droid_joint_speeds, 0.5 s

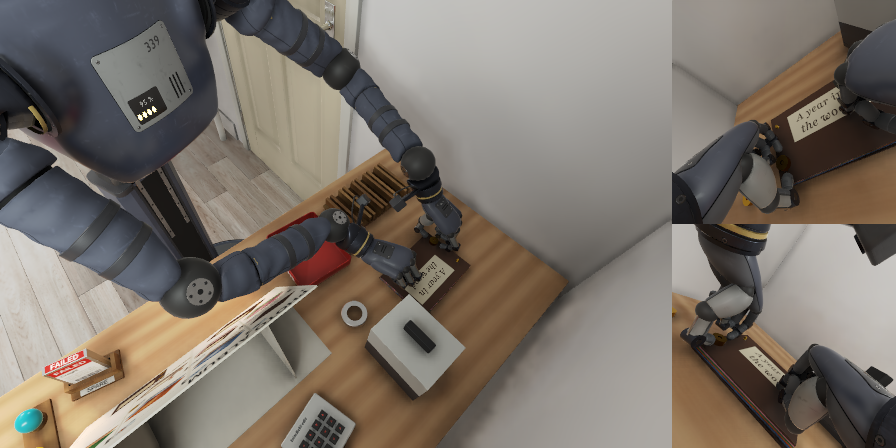R joints 40 -4 -86 63 -32 -64 98, 572 122 21, 52 5 -85, 85 6 52, 0, tips 21 44 80, 17 51 125, 6 44 75, -10 40 66, -22 39 60. L joints 31 39 -48 84 32 -48 29, 584 246 12, 0 -1 -100, -99 17 0, 20, tips 17 -22 106, 17 -72 107, 6 -44 74, -10 -40 66, -22 -39 59. Torso joints 761. Base. Camera 575 -278 743, -25 51 -82, 87 49 3

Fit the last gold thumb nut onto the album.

[0.00, 0.00, 0.00, 0.00, 0.00, 0.00, 0.00, 1.00, 0.000, 0.000, 0.000, 0.000, 0.000, 0.000, 0.000, 0.000, 0.000, 0.000, 0.000, 0.000, 0.000, 0.000, 0.000, -0.10, -0.44, 0.29, 0.03, -0.93, -0.96, 1.27, 0.79, 0.000, 0.000, 0.000, 0.000, 0.000, 0.000, 0.000, 0.000, 0.000, 0.000, 0.000, 0.000, 0.000, 0.000, 0.000, 0.000, 0.000, 0.000, 0.000]
